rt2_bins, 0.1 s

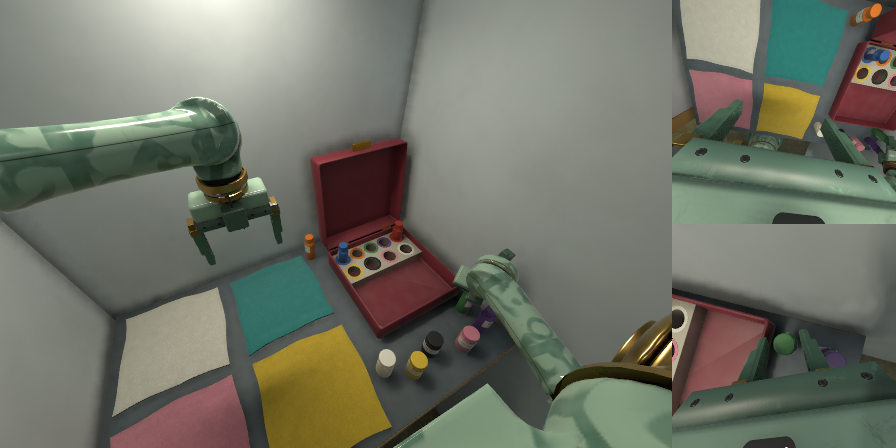R 314 -546 99, 27 -46 -85, -87 -49 -1, 43. L 474 -27 355, 0 0 -100, 0 -100 0, 110. Camera 109 -36 697, 68 -32 -66, -43 -90 0

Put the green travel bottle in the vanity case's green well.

0 128 128 125 128 128 128 156 128 128 128 128 128 128 0
